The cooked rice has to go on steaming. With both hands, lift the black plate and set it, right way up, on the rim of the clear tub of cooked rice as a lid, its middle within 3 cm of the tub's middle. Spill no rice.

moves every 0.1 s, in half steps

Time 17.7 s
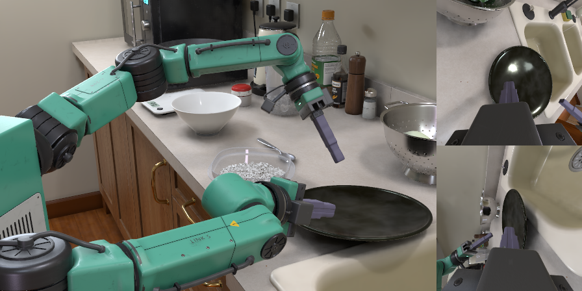C523 R543616455568540561475591468000e448588370 L558618507541579454508447415000e461572518

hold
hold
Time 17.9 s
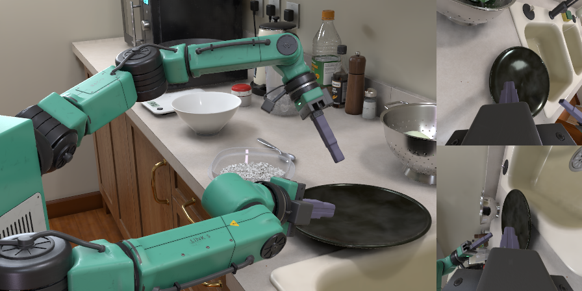C523 R543616456568540561475591468000e448588370 L558618507541579454508447415000e461572518

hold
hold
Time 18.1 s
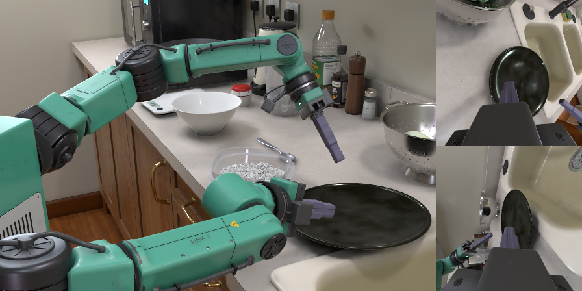C523 R543616455568540561475591468000e448588370 L558618507541579454508447415000e461572518

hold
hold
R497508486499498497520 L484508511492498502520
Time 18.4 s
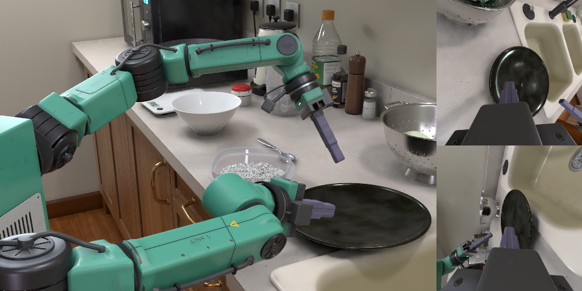C523 R543616455568540561475591468000e448588370 L558618507541579454508447415000e461572518

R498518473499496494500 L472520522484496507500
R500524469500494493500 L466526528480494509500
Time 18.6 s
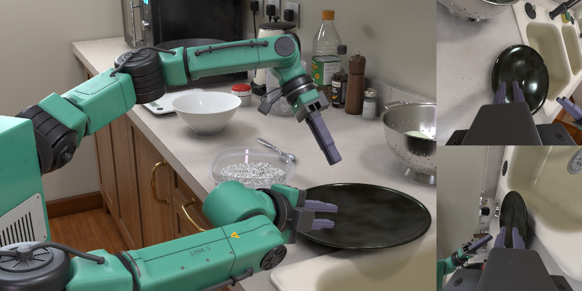C523 R544618453568540562476592468015e448591368 L557619509540578452509444418014e460574519

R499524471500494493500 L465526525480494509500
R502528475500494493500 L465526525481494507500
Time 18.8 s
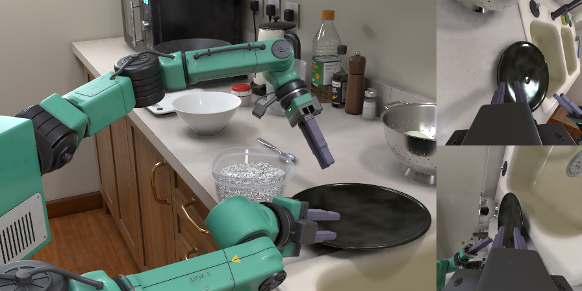C523 R544621450568538563480592467020e447596366 L553623513538575446514437424020e459577521

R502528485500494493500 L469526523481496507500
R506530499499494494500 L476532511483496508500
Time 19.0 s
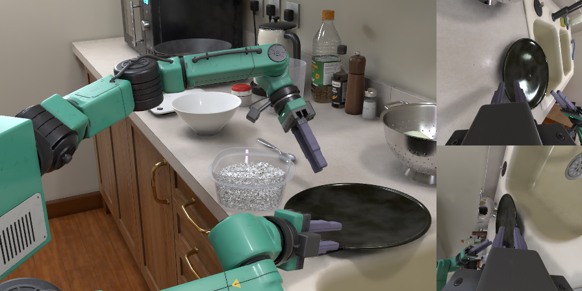C523 R545624448567536565482592466020e446601366 L551625515538572442516433427020e459578521

R509530513499496494500 L490536494486496508500
R512522522 L499530478491498504500
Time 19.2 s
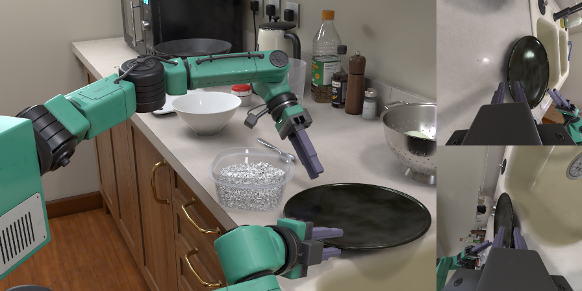C523 R546627449566536566485593465020e445605370 L549629516537570438519430432020e461579519

R513514525 L506522468
R511506521500500500500 L506512468500500500500
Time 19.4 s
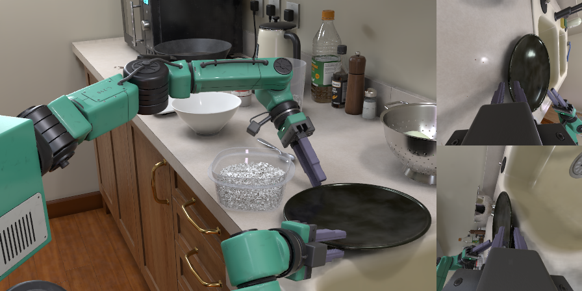C523 R548630452566535566486593465020e445607375 L550633512536568437520428434020e462579519

R507502516 L503506473
R502500508 L501502484
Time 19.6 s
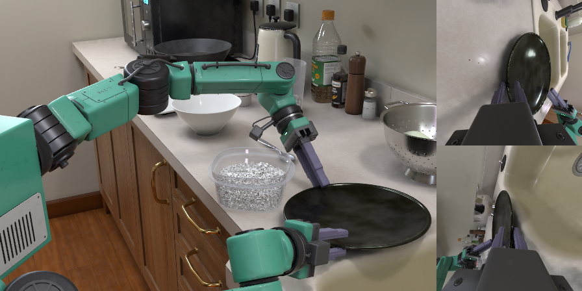C523 R549631454566535566486593465020e445607380 L551634510536569437521428434020e462579519

hold
L495496497
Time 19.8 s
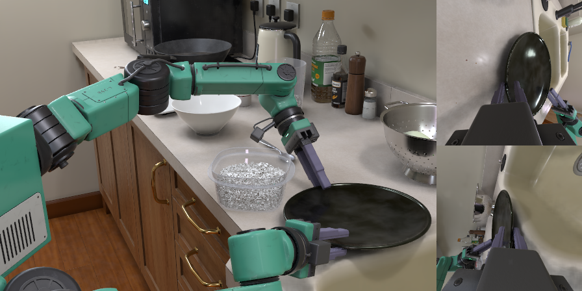C523 R549631454566535566486593465020e445607381 L552635509536569437521428434020e463579518

R496496500500500500480 L495496497500500500480
L494496499
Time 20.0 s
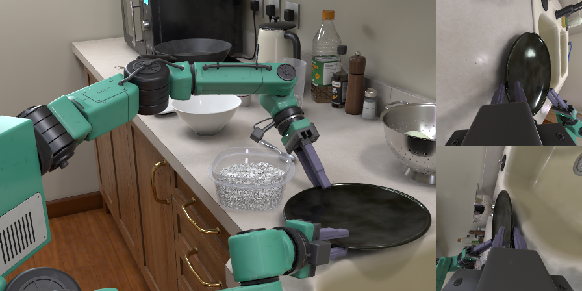C523 R550631454566535566486593465020e445607381 L552635509536569437521428434020e463579518

hold
hold
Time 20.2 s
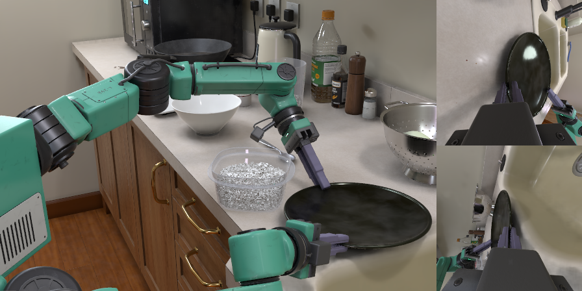C523 R550631454566536566485592465004e445607381 L552635509536568436521428434011e463579518

hold
hold
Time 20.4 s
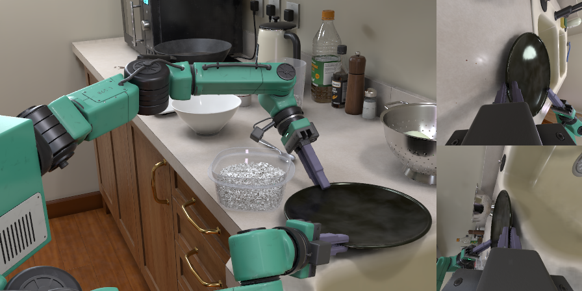C523 R550631454566536566486592464004e445606381 L552635509536568436521427434011e463579518

R495484497 L495486492
R495474492 L497470489
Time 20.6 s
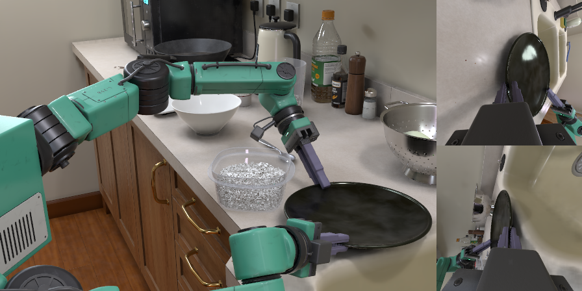C523 R550630454565537566484592464004e446606380 L552633509536568436521427434011e462579519

R497460489 L498452485
R498450485 L497442482
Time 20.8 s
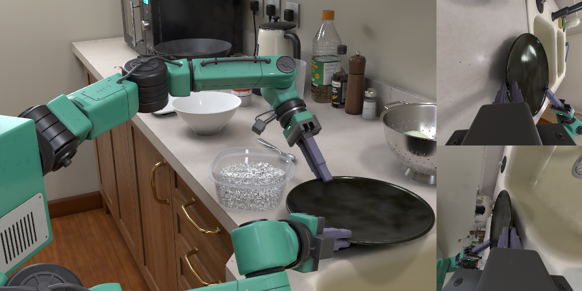C523 R550628453565537566484592465004e446604378 L552630508536568436521428434010e461578519

R496444488 L495440485
R495444492 L495442490
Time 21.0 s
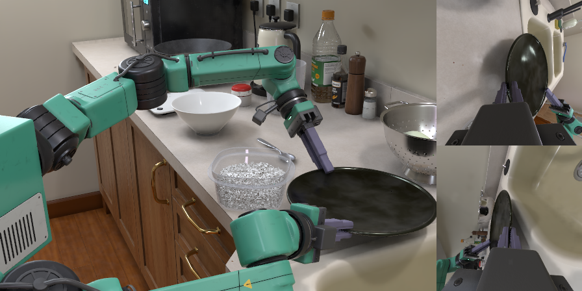C523 R550622451566536566484592465004e447602376 L553623507536568436521428434010e460577520

R495448497 L494450494
R497456498 L494458494
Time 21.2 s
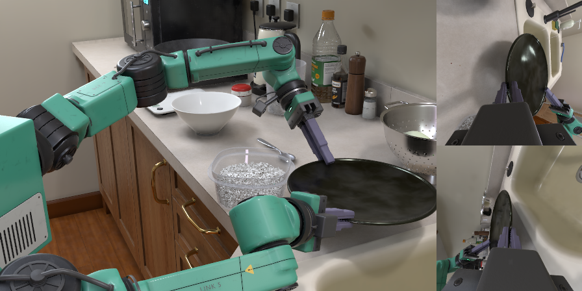C523 R550617451566536566484592465004e448599375 L553618506536568436521427434010e460576519

R496470500 L493474496
L493486496
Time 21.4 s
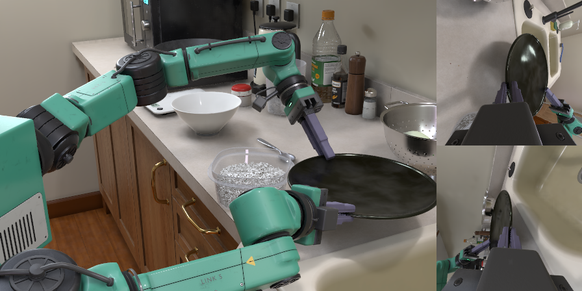C523 R550615451565537566484592465004e448597375 L553617506536568436521427434010e460575519

hold
R494494499
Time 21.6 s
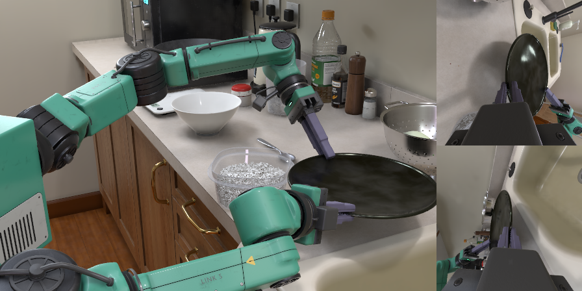C523 R551615451566536566484592465004e448597375 L553616506536568436521427434010e460575519

hold
hold
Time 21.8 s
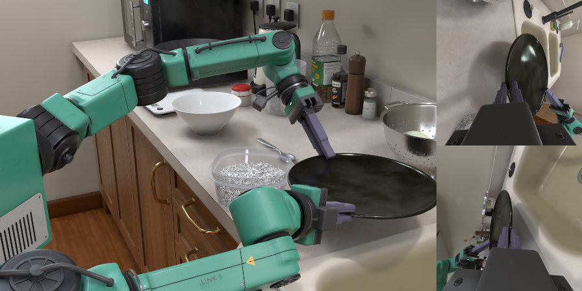C523 R550615451566536566484592465004e448597375 L553616506536568436521427434010e460575519

R491478504500496496500 L483478501503496499500
R487462506501494494500 L473464505503494499500
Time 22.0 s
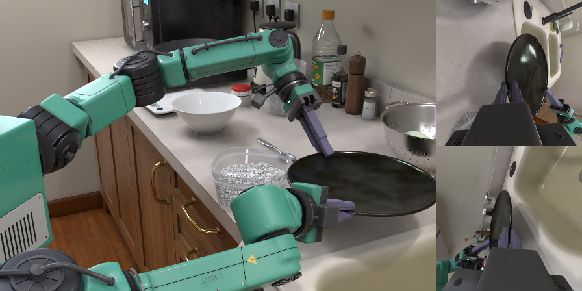C523 R550613451565536567485593465004e448597375 L552614507537568437522428434010e458576521

R480456509501492494500 L465458506501494498500
R476460511500492496500 L460464508501494498500
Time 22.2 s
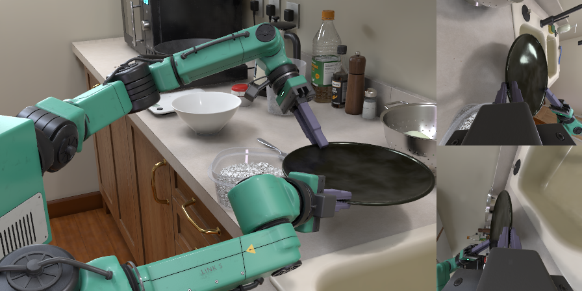C523 R548609453563535569486593465004e448595374 L549610508539568438523428435010e455581524

R472470518500492496500 L455472512501492498500
R463478524501490494500 L446480518501490498500
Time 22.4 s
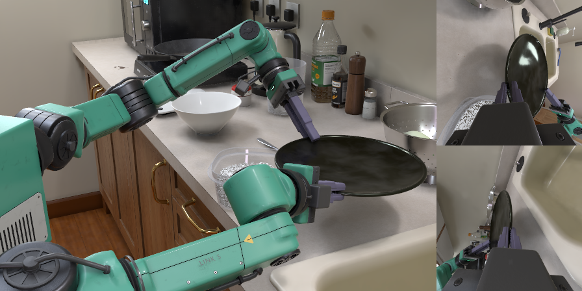C523 R546607455561535571487593465004e448594373 L544608510542568440525428436010e452591525

R453488534501488494500 L431490527501490498500
R444492540501486494500 L419494534503488499500
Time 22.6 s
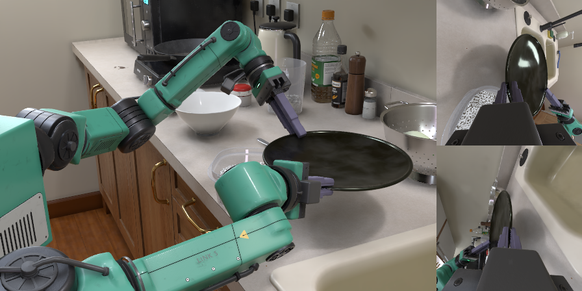C523 R541606458559534573490593465004e448594371 L537607514545568442527427437010e450601524

R440494543501484494500 L416498537502488501500
R442494544500484496500 L416500537502488501500e458544499
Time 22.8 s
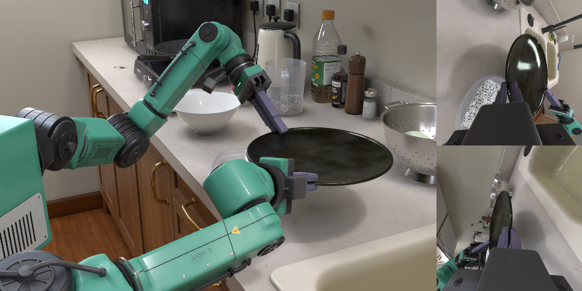C523 R536606463555534576492593465004e448594370 L529607518549567444530427438010e447609523

R442496544500484496500 L418500536502488501500e446528506
R442496544501484494500 L418498536503488499500e442522506
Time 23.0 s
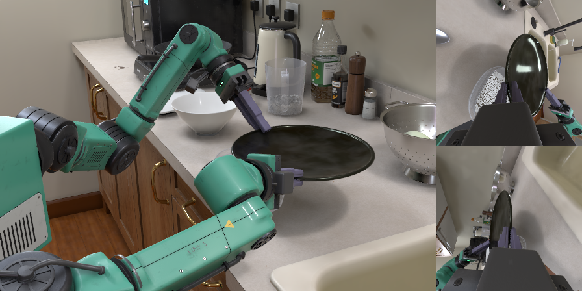C523 R530606468552534579494593464004e448594369 L520607522552567447533427440010e441613524

R440496543501484494500 L417498535503488499500e440518505
R440496543501484494500 L418498533503488499500e437512506
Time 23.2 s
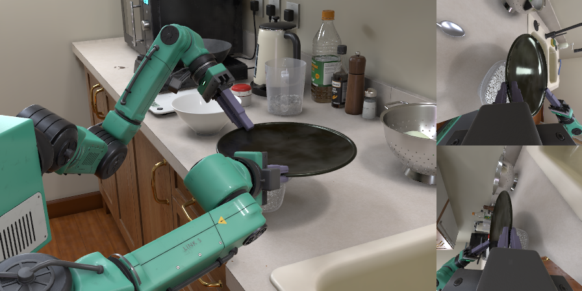C523 R526606471549533581496593464004e448595369 L514607525554567449534427441010e434616524

R442496544503484495500 L419500534503488499500e436508504
R445498543502486497500 L422502534503488499500e435504502
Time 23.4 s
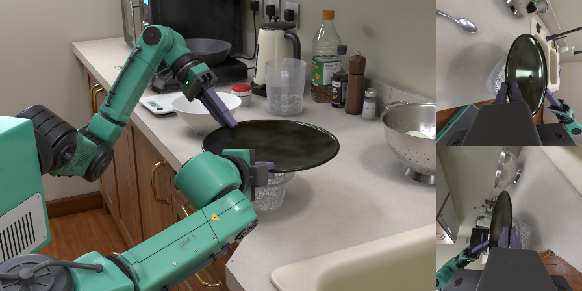C523 R519607477544532584499593464004e448596370 L504607530558566453537427443010e427617524

R449506536502488497500 L435510528502492501500e442500499
R457514527 L453518522e452496498
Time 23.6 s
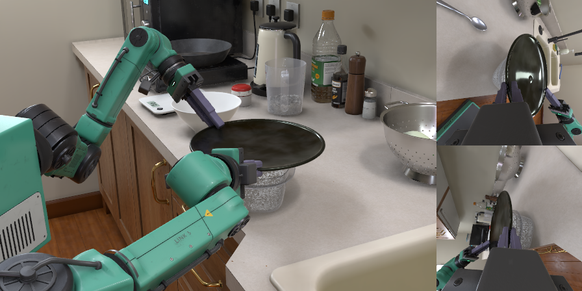C523 R514608481542532585500593464004e448596370 L498609533559566454539427444010e421618523

R473520516 L474524512e463498498
R487520506 L489524503e473500497
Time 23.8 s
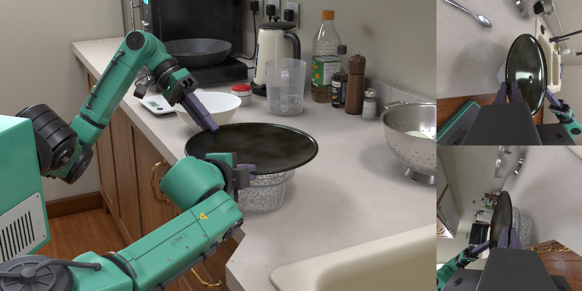C523 R513611482541532585501593464004e448596370 L496612535559566454539427444010e417618523

R493516500 L495518497e481496500
R494508499 L496512495e486494500
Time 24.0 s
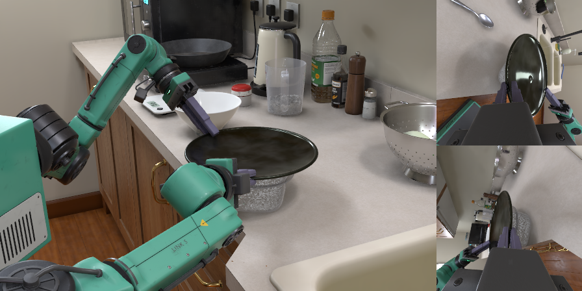C523 R513613482541532585501593464004e447598371 L496614535559566454539427444010e415618523

R494502499 Le492494502
hold
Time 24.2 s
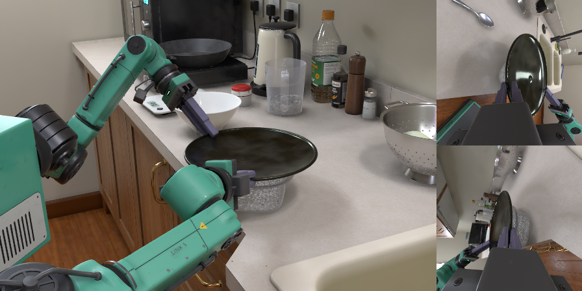C523 R512613482541532585501594465004e447599371 L495614534559566454539427444010e414617523

L499502497503500502500
hold
hold
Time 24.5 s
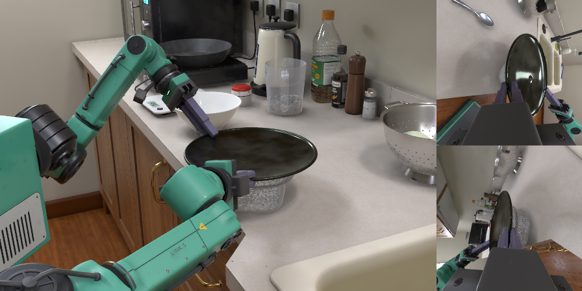C523 R512613482541532585501594465004e447599371 L495614534559566454539427444010e414617523

R496500502499498497532 L499500497502500501526
hold
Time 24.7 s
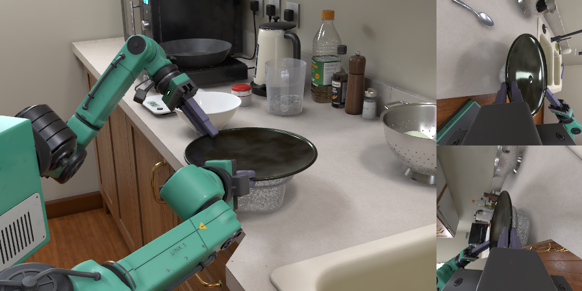C523 R512613482541532585501593464004e447599371 L495614534559566454539427444010e414617523

hold
R498500499 L497500501
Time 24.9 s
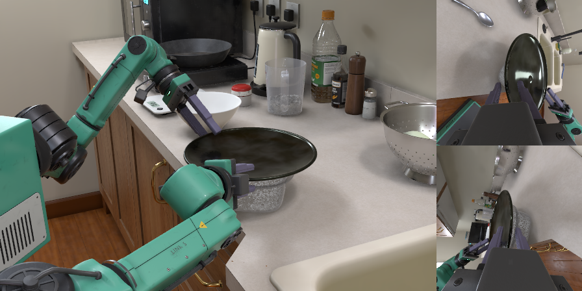C523 R512613482541532585502593464037e447599371 L496614534559567454539427444036e414617523

hold
R498498496501500498500
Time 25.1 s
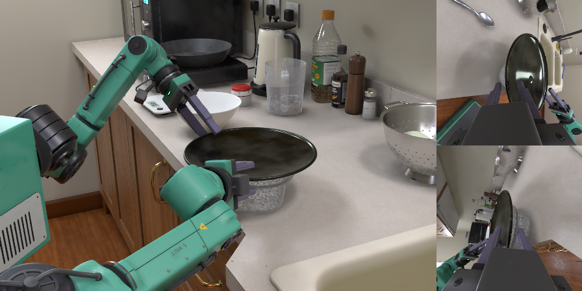C523 R512613482541532586502593464036e447599371 L496614534559567454539427444036e413617523

R497496493501500498514 L494496501503500499514
R492490476 L482490514
